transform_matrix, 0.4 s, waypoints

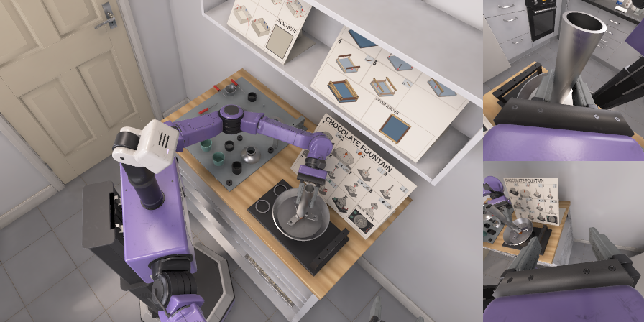R 609 -435 388, 55 65 -53, 77 -64 0, 94. L 530 -27 219, -45 -79 -42, -87 49 1, 37. Base. Camera 200 -490 1325, 12 52 -85, 98 -22 0
right matrix: 0.340 0.766 0.546 0.609 0.406 -0.643 0.649 -0.435 0.849 0.001 -0.529 0.388; gripper: 0.094
left matrix: -0.197 -0.871 -0.450 0.530 -0.366 0.491 -0.791 -0.027 0.910 0.009 -0.415 0.219; gripper: 0.037
base: 0.000 0.000 0.000

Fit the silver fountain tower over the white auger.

right matrix: 0.339 0.766 0.546 0.608 0.406 -0.643 0.649 -0.435 0.849 0.001 -0.529 0.389
left matrix: -0.195 -0.870 -0.453 0.530 -0.364 0.493 -0.790 -0.027 0.911 0.011 -0.413 0.211; gripper: 0.001
